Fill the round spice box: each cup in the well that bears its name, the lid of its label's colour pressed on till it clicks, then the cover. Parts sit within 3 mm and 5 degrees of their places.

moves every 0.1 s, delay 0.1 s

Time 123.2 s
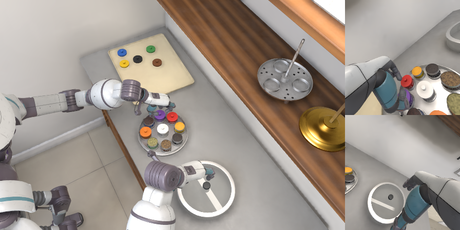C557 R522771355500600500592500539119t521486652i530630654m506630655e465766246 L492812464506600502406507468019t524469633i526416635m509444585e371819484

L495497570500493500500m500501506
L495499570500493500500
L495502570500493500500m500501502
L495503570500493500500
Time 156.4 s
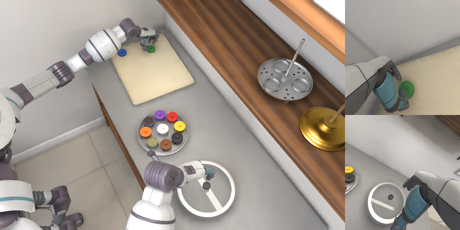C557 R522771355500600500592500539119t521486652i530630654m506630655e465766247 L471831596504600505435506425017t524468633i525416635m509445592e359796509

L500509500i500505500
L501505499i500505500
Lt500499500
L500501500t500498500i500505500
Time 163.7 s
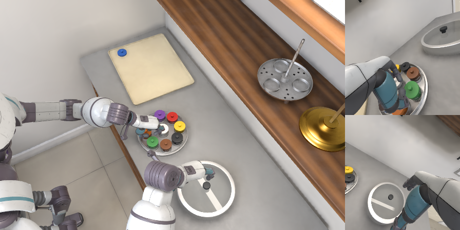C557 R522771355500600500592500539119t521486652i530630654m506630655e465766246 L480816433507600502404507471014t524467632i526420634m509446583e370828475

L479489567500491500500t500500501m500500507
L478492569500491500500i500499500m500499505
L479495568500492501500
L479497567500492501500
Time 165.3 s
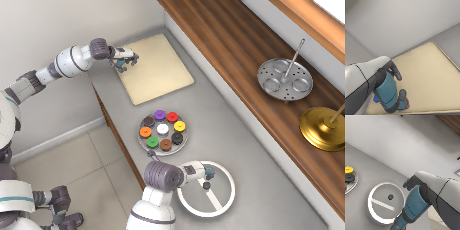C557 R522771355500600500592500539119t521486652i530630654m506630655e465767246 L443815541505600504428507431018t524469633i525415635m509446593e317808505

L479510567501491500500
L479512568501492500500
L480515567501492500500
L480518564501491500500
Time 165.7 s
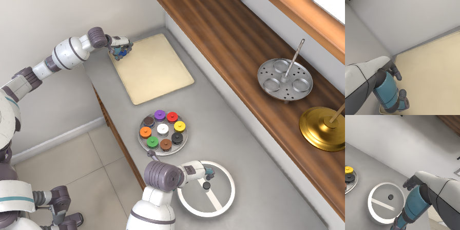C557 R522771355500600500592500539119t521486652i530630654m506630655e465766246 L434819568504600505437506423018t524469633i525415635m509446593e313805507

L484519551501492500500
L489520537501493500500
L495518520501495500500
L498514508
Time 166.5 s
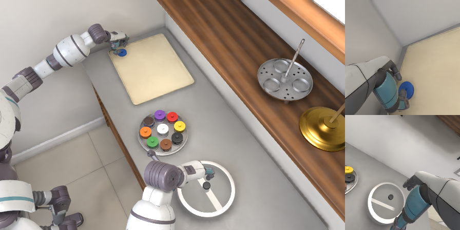C557 R522771355500600500592500539119t521486652i530630654m506630655e465766246 L427830589504600506447507416018t524469633i525415635m509446593e314805507

hold
hold
hold
L499506501t500497500i500503500
L499511502t500495500i500505500
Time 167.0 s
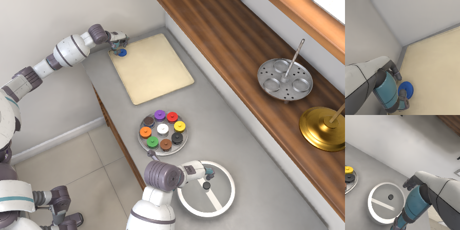C557 R522771355500600500592500539119t521486652i530630654m506630655e465766246 L427830589504600506447507416018t524469633i525415635m509446593e313804507

L499513501
L500510501i500505500
L500506500i500505500
Lt500499500
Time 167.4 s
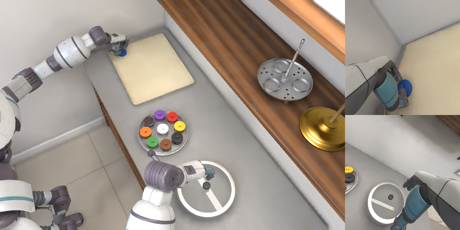C557 R522771355500600500592500539119t521486652i530630654m506630655e465766246 L426834589504600506447507416011t524464633i526420635m509446593e313805506

Lt500498500i500505500
Lt500497500i500505500
Lt500497500
Lt500496500i500505500
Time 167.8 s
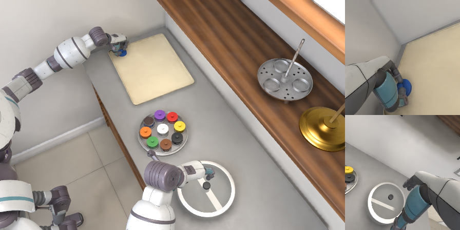C557 R522771355500600500592500539119t521486652i530630654m506630655e465766246 L426835589504600506447507416006t524462633i527426635m509446593e313806506

Lt500496500i500505500
Lt500500499i500501499
Lt501497498i501502498m500500498
Lt501495497i501504497m500501496
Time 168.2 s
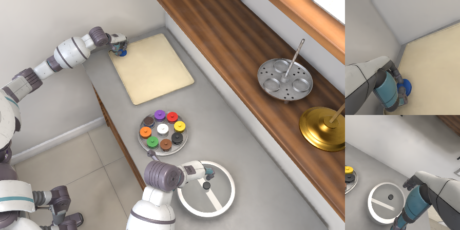C557 R522771355500600500592500539119t521486652i530630654m506630655e465766246 L426835589504600506447507416003t524460633i527429636m509446593e313806506

Lt501493497i501505497
Lt501493498i501507497m500500496
Lm500500496
L500496500m500500496
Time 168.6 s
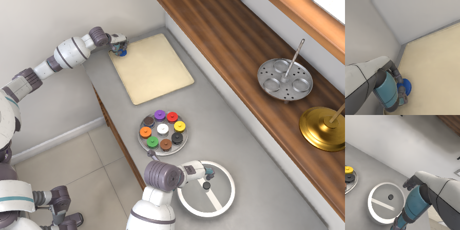C557 R522771355500600500592500539119t521486652i530630654m506630655e465766246 L426835589504600506447507416001t524459633i527429635m509446588e313806506

L500490500m500500496
L502481495500501500500m500500496
L505475485500502500500
L510472469500504500500m500500497
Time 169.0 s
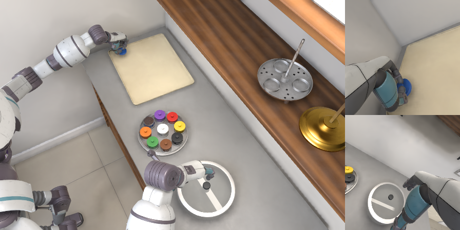C557 R522771355500600500592500539119t521486652i530630654m506630655e465766246 L427830588504600506446507416001t524459633i527430635m509446583e313805507

L516473452500506500500
L520477440500508500500m500499498
L522482435499509501500
L523486435499509501500m500498498
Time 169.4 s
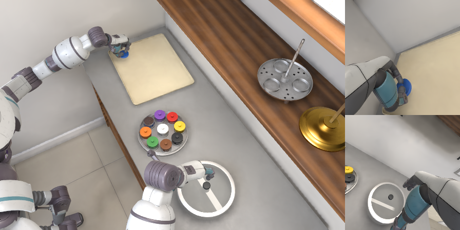C557 R522771355500600500592500539119t521486652i530630654m506630655e465766246 L434820568505600507439508421001t524459633i527430635m509446580e313805507

L523487435499508500500
L523489434499508500500
L523490434499508500500
L524492433499509500500
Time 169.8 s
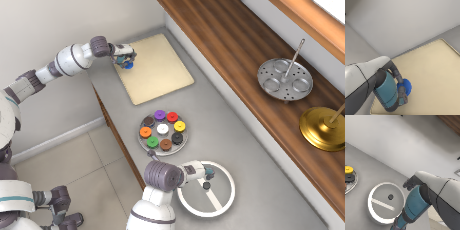C557 R522771355500600500592500539119t521486652i530630654m506630655e465766247 L444814542505600506431508428002t524459633i527430635m509444578e317808505

L524493433499509500500
L524493433499508500500e528509494
L523495434499508501500
L523496434499509501500
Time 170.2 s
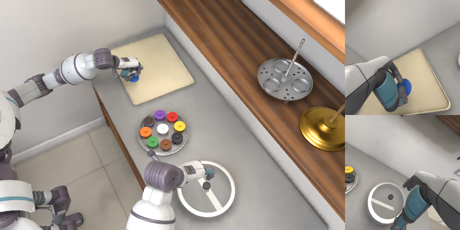C557 R522771355500600500592500539119t521486652i530630654m506630655e465766247 L454812516506600505423508437002t524459633i527430635m509444578e327812503

L523497434499509500500
L523499434499508500500
L523501433499508500500
L523503434499508500500
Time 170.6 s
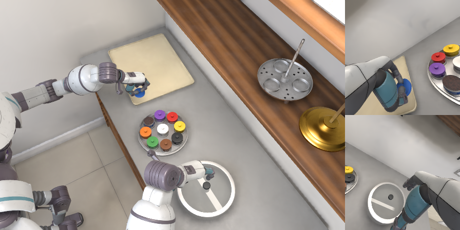C557 R522771355500600500592500539119t521486652i530630654m506630655e465767247 L464811489506600504416507446002t524459633i527430635m509444578e340817498

L523506434500509500500
L521510442500508500500
L516514454499507500500
L510515471499505500500e507507489
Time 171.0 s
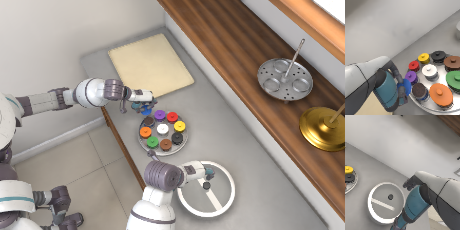C557 R522771355500600500592500539119t521486652i530630654m506630655e465767247 L473814464506600504410507456002t524459633i527430635m509444578e355822489

L505515486499504500500
L501512496
L500508499
L500503500
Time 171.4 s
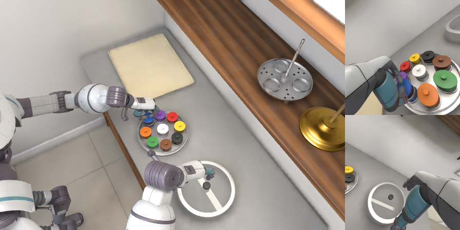C557 R522771355500600500592500539119t521486652i530630654m506630655e465766247 L475819459506600503409507460002t524459633i527430635m509444578e356824486

hold
L500501500
hold
hold
L499506500
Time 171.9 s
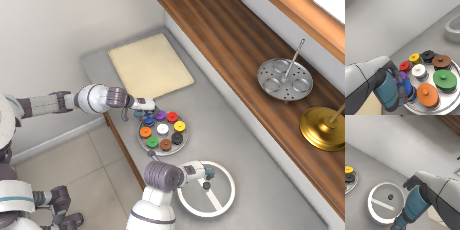C557 R522771355500600500592500539119t521486652i530630654m506630655e465766246 L475820459506600502409507460002t524459633i527430635m509444578e356825486

L499511499
L499514499
L500512500
L501511501
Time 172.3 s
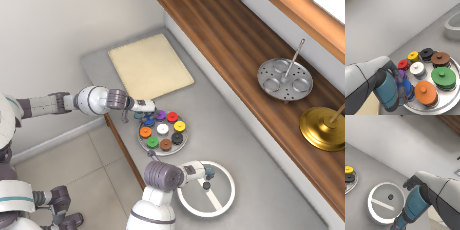C557 R522771355500600500592500539119t521486652i530630654m506630655e465766246 L475824458506600502409507460002t524459633i527430635m509444578e354826485

L500510500
L500509500
L500510500
L500512500500500500500
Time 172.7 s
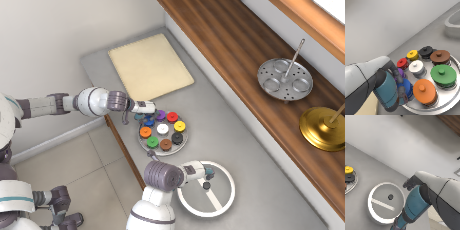C557 R522771355500600500592500539119t521486652i530630654m506630655e465766246 L475827458507600503409507460002t524459633i527429635m509444578e352827484

L500514500
L500514500
hold
hold
L501508500t500497499i500504499
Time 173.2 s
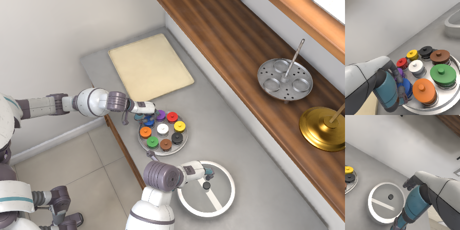C557 R521771355500600500592500539119t521486652i530630654m506630655e465766246 L475827458507600503409508460002t524459632i527429634m509444578e351827484

L501504500t500500501i500501500
L501500500t500501500i500499500
L500495500t500501500
L500488500t500501500i500498500
